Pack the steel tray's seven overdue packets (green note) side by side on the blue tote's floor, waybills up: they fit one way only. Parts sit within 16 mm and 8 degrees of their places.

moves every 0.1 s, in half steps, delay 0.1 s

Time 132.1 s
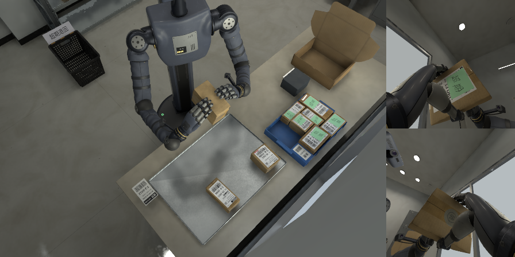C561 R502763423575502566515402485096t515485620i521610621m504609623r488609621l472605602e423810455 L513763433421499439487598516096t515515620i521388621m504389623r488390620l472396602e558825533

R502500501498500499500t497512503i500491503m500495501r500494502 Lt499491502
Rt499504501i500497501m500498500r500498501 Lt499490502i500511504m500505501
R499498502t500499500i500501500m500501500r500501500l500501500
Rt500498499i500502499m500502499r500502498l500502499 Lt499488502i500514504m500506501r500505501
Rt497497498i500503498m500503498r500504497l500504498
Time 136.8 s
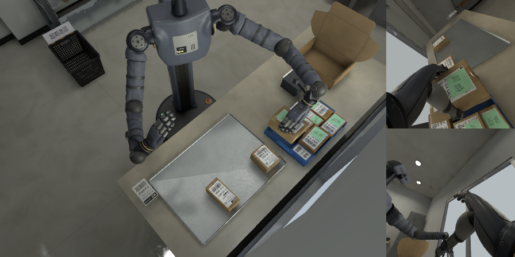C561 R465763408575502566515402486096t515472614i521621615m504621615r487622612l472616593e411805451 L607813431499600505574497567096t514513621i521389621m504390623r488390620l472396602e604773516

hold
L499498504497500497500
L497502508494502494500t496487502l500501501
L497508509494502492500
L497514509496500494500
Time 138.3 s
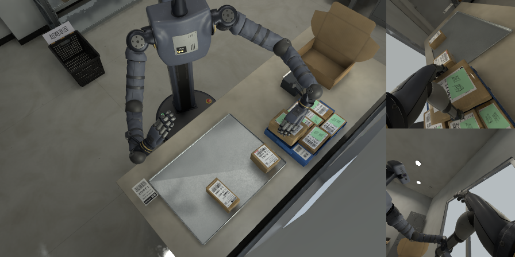C561 R465763408575502566515402486096t515472614i521621615m504621615r487622612l472616593e411805451 L609824432504600500575496566096t515514621i521390621m504390623r488391620l472397603e604778520

L497502501
L497506501
L498514499502500501500
L501522496505500504500
L504528495506500506500
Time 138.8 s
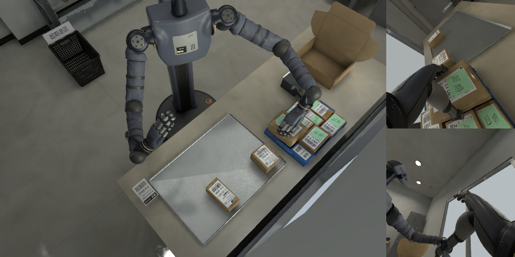C561 R465763408575502566515402486096t515472614i521621615m504621615r487622612l472616593e411805451 L609828432503600502575496566096t515515621i521390621m504390623r488391620l472397603e603779518

L504530495506500506500
L503522499
L501514498502500501500
L502506501
hold
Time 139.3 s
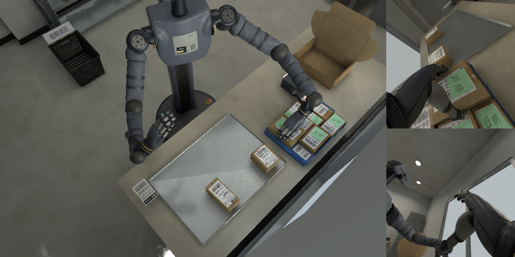C561 R465763408575502566515402486096t515472614i521621615m504621615r487622612l472616593e411805451 L609834431500600506575496566096t515515621i521390621m504390623r488391620l472397603e600781514

hold
hold
L498496499500498500500t499493502i500507503m500504501r500504501
L498494499499498502500t501500500i500500501m500500501r500500501
L497478501t500501499i500499499m500498499r500498499l500499499
L497458503t500502498i500499498m500497497r500497498l500498499
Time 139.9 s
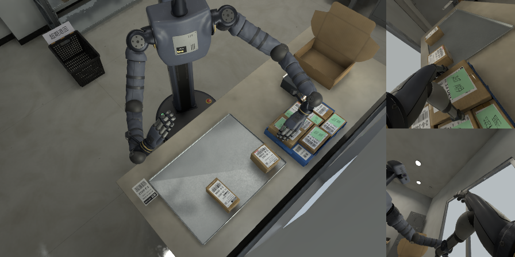C561 R465763408575502566515402486096t515472614i521621615m504621615r487622612l472616593e411805451 L609833431499600506574497567096t516516620i521387621m504389623r488390620l472397603e600781514

L492438512t501503498i500497497m500497497r500497497l500496497
L485430525t500506497i500494496m500494496r500492495l500491494e523474537
L475430538t500506498m500495497l499488491
L467432550t498504498m500496498
L462440557t499502498l499494495
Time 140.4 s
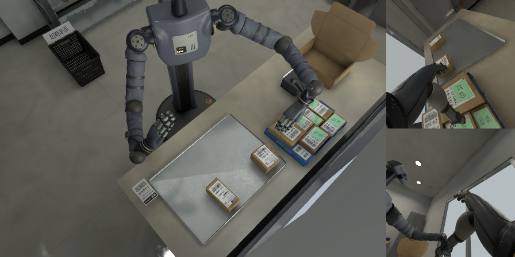C561 R465763408575502566515402486096t515472614i521621615m504621615r487622612l472616593e411805451 L604814439500600505574497567096t515523617i521383617m504383618r488381615l472388597e607774525

L460444556t500501499i500499500
L465456547l500497498
L476468534
L488484517t500501500
L496496505
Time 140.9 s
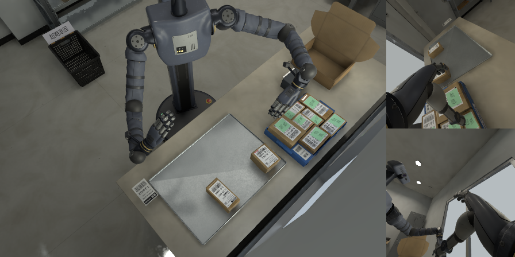C561 R464763408575502566515402486096t515472614i521621615m504621615r487622612l472616593e411805451 L596804449500600505574497567096t515524616i521382617m504382618r488381614l472385594e610770537

L500500500
hold
hold
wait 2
L502502501
hold
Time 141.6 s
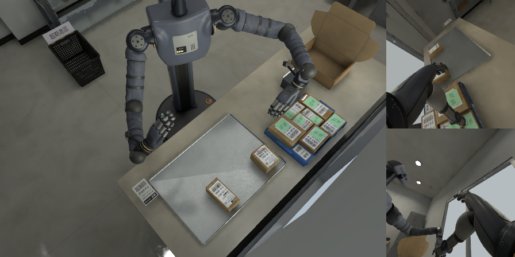C561 R465763408575502566515402486096t515472614i521621615m504621615r487622612l472616593e411805451 L596804449499600505574497567096t515525616i521382617m504382618r488381614l472384594e610769537

hold
hold
hold
hold
hold
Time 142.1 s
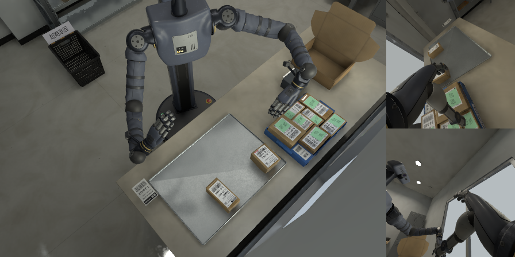C561 R465763408575502566515402486096t515472614i521621615m504621615r487622612l472616593e411805451 L596804449499600505574497567096t515525616i521382617m504382618r488381614l472384594e610769537

hold
hold
hold
hold
hold
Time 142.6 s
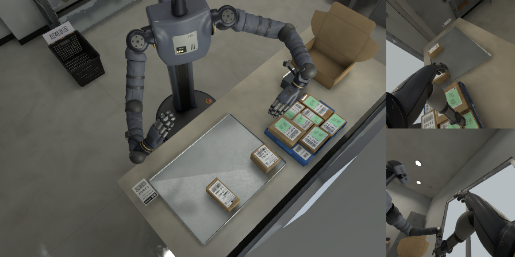C561 R465763408575502566515402486096t515472614i521621615m504621615r487622612l472616593e411805451 L596804449499600505574497567096t515525616i521382617m504382618r488381614l472384594e610769537

done
